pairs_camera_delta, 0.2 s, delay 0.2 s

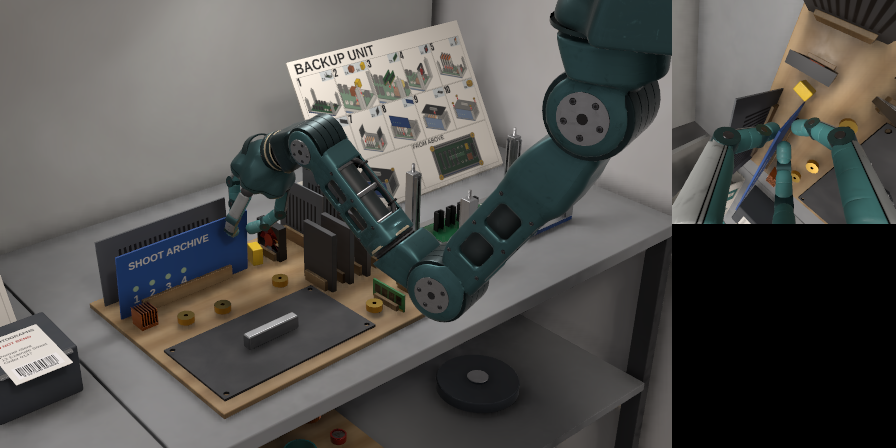R -150 -2 1549, -38 70 61, 52 70 -49, 18, tips 0 -14 150, 17 10 152, -17 10 152. Base. Camera 816, -1 -89 -46

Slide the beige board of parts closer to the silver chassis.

position x=-2 y=-1 z=+3 grip=+2 thumb thumb_x=+0 thumb_y=-3 thumb_z=+1 index index_x=+0 index_y=+1 index_z=+0 middle middle_x=+0 middle_y=+1 middle_z=+0 | base forward=+0 left=+0 turn_left=+0.0
